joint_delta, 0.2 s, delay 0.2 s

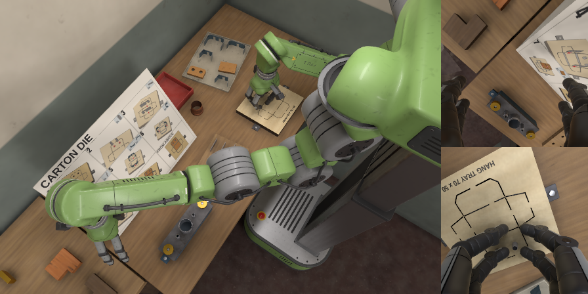R joints -33 -39 68 83 122 145 88, 336 -31 45, 0 0 -100, 39 92 0, 15, tips 18 -15 147, 18 16 146, -18 16 147, -18 -16 147. L joints 50 11 78 21 124 143 -151, 401 581 164, 0 0 -100, 71 -71 0, 126, tips 18 74 147, 18 -74 147, -18 -74 147, -18 74 147. Torso joints 792. Base. Camera 95 561 979, 25 -35 -90, -82 -57 0

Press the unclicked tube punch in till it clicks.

R500500500499500500500488t500506499i500495500m500495500r500505500 B500500500
